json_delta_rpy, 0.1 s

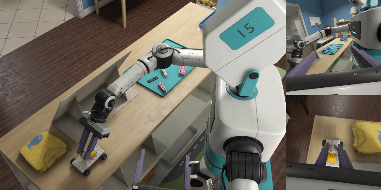R 611 138 81, 29 48 -83, 85 -52 0, 30. L 281 225 303, 5 -100 -7, -100 -5 0, 128. Base. Camera 257 709 1099, 13 -67 -73, -98 -20 0

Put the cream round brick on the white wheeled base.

{"right": {"position": {"x": 0.3, "y": -0.1, "z": -5.4}, "grip": 0.01}}
